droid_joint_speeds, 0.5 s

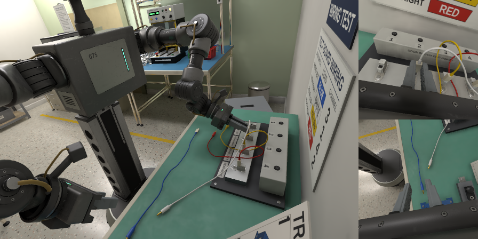R joints 109 65 -112 98 -67 38 -147, 479 -377 973, -5 57 -82, 100 10 0, 30. L joints 98 -3 -135 99 -72 -61 32, 648 110 887, 90 8 -42, 10 -100 1, 12. Torso joints 698. Base. Camera 799 -474 1309, -53 67 -52, 83 53 -15

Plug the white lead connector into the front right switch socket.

[0.00, 0.00, 0.00, 0.00, 0.00, 0.00, 0.00, 0.73, -0.11, 0.08, 0.11, -0.05, -0.02, -0.11, -0.14, 1.00, -0.001, 0.000, 0.000, 0.000]
